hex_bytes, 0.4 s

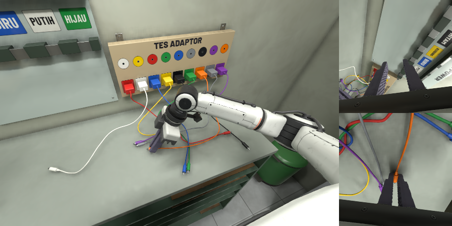R -63 485 323, -43 90 -4, 9 0 -100, 11. L -491 255 169, 14 12 98, -56 -81 18, 40. Base. Head -22 43. Camera 501, 0 68 73, 100 0 0

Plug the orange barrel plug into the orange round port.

6D97804D981B838836FFF800800800800800800B09800800800800800
